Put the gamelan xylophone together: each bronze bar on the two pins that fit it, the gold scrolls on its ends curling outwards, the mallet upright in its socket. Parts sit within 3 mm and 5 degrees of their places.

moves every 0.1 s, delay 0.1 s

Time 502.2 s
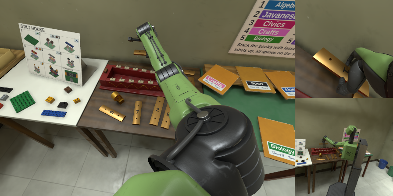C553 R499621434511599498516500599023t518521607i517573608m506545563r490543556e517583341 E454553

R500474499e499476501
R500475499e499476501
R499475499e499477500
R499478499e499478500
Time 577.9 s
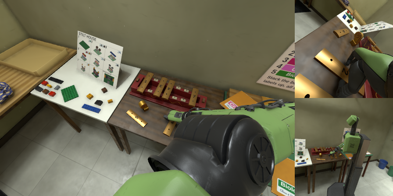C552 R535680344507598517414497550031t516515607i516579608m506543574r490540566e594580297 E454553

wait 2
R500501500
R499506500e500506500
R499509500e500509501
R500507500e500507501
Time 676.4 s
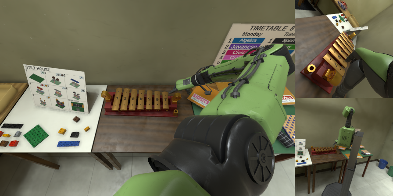C553 R547656383499596529400499502072t515488623i515605624m506544575r490540566e582555326 E454553

R504498496 B444500508
B443500510
B447500510
B457500509
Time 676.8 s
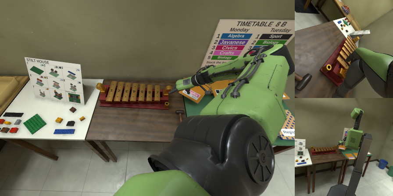C552 R546655384499596530400498502072t515488623i515605624m506544575r490540566e579555328 E454553

B470500506
B486500503
hold
hold
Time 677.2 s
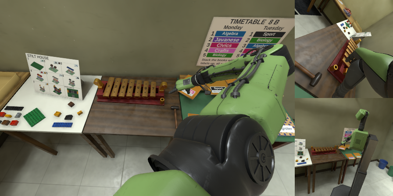C552 R546655384499595530400498502072t515488623i515605624m506544575r490540566e581555327 E454553

hold
hold
hold
hold
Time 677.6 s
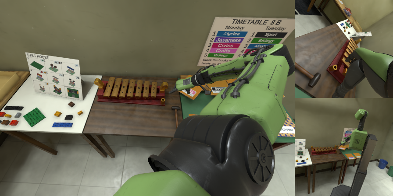C552 R547655384499596529400498502072t515488623i515605624m506544575r490540566e582555326 E454553

hold
R500507495500501499500t500503501i500498501
R502512489500502498500t500512501i500489501
R502509490t500513501i500488501
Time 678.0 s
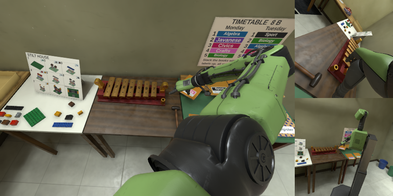C553 R547657382500596529400499503069t515489624i515604624m506544575r490540566e582555325 E454553

Rt500512500i500487500
Rt500503500i500496500
Rt501520500i501479500m500500498r500500498
R500500500t500507500i500494500m500500499r500501500
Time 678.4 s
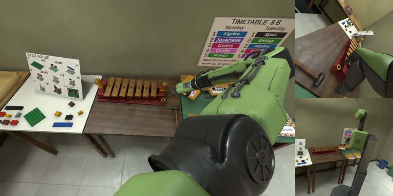C552 R547659381501596530400500504049t515503625i515590625m506544575r490540566e583556325 E454553

Rt501521499i501481499m500500498r500500498
Rt499493500i499509500m500500501r500500501
R501501500
hold
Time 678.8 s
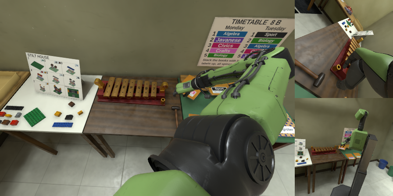C552 R547659381501596529400500503032t515515625i516579626m506544573r490540565e583556325 E454553

R500500500
hold
hold
R500501499
R500507499e501508499
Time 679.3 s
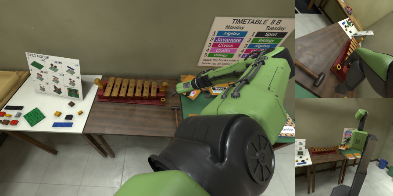C552 R548659381501596529400500503045t515506625i515587626m506544574r490540566e583556325 E454553

R500515500e501516499
R500523501e501523499
R499528501e502526497
R499528501500500500500e502526497
